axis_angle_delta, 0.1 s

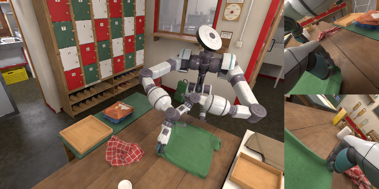R 947 -160 52, 11 -18 -98, 99 -8 12, 0, tips 21 46 154, 32 63 155, 6 62 154. L 626 -143 58, -1 -22 -97, -89 45 -10, 4, tips 20 -46 153, 29 -68 155, 6 -73 153. Base. Camera 1667 -10 902, -80 -32 -51, -38 93 2

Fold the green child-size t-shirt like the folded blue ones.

right position: 0.2 1.1 0.9; rotation: -0.95 0.23 0.19 5.0; thumb: 0.3 2.3 -0.8; index: -0.3 -1.5 -0.6; middle: 0.0 -0.5 -0.2
left position: 0.3 1.6 1.6; rotation: -0.96 0.15 0.25 6.3; gripper: 0.0; thumb: 0.4 -1.9 -0.7; index: -0.1 1.5 -0.6; middle: 0.0 0.4 -0.2
base: 0.0 0.0 0.0
